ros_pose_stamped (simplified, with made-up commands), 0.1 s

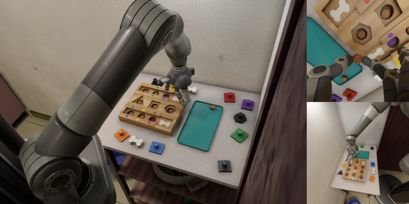R 542 333 89, 0 -1 -100, 0 100 -1, 19, tips 0 -23 175, 30 99 175, 0 19 177, -30 101 174. Base. Camera 234 -392 914, 16 67 -72, 93 -36 -12
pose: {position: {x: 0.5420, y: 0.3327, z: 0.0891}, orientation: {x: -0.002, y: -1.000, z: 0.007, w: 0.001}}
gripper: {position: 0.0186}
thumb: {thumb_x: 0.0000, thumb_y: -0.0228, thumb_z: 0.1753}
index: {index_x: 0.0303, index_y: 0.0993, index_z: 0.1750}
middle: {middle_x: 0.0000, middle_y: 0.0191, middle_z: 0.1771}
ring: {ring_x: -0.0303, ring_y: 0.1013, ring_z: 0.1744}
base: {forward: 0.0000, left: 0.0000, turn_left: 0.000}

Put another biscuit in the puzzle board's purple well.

pose: {position: {x: 0.5319, y: 0.3636, z: 0.0890}, orientation: {x: 0.072, y: -0.997, z: 0.003, w: -0.001}}
gripper: {position: 0.0041}
thumb: {thumb_x: 0.0000, thumb_y: -0.0163, thumb_z: 0.1732}
index: {index_x: 0.0303, index_y: 0.0991, index_z: 0.1751}
middle: {middle_x: 0.0000, middle_y: 0.0097, middle_z: 0.1738}
ring: {ring_x: -0.0303, ring_y: 0.1067, ring_z: 0.1708}
base: {forward: -0.0001, left: 0.0000, turn_left: 0.000}
